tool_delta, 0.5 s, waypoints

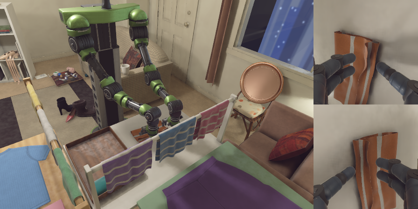R -27 952 929, -32 85 43, -43 -53 73, 33, tips 0 -26 145, 12 24 146, -12 25 146. L 113 952 1017, -32 85 43, 51 53 -68, 33, tips 0 26 146, 12 -24 147, -12 -24 147. Base. Camera 1004, 3 59 80, 100 -5 0

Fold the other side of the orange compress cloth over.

R499494470521499500514t500493500i500507500m500507500 L500506471479500500514t500507500i500493500m500493500
